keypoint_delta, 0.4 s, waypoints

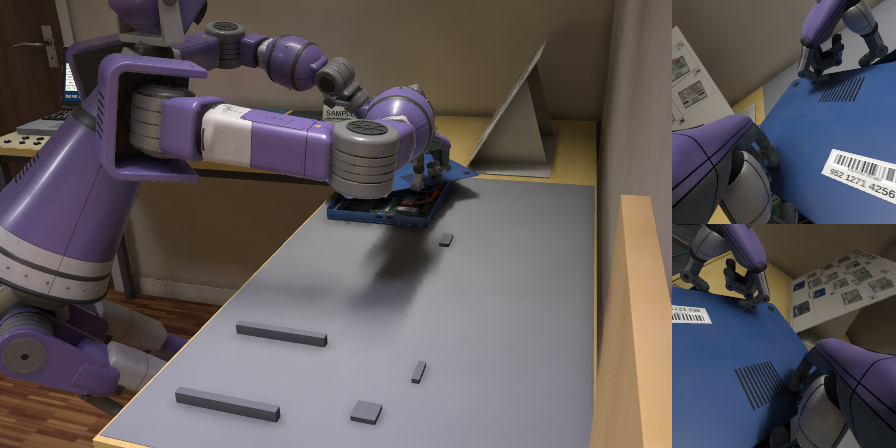R 162 469 1273, 4 100 6, 55 -7 83, 28, tips 16 17 107, 16 76 108, 6 44 75, -10 40 66. L 95 470 1442, 7 100 -1, -97 7 23, 28, tips 16 -17 107, 16 -76 108, 6 -44 74, -10 -40 66. Base. Camera 514, -2 39 92, 100 5 0

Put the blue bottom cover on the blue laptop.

R518499515511499504484499506t504500499i500500500m500500500r500500501 L475498482504500493497500519t504500498i500500500m500500500r500500500 B500500500
